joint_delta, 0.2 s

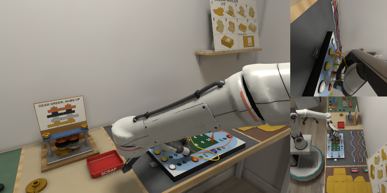R joints -24 0 121 -99 98 30, 494 -75 48, -27 -77 -57, 90 -42 13, 0, tips 24 55 153, 26 77 156, 9 62 97, -14 57 87, -30 57 78. Torso joints 296. Base. Camera 91 312 419, 84 -45 -31, -48 -88 -3

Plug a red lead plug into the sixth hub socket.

R501504507503494508500t503510495i502490494m500500496r500501496l500501497 B500500500
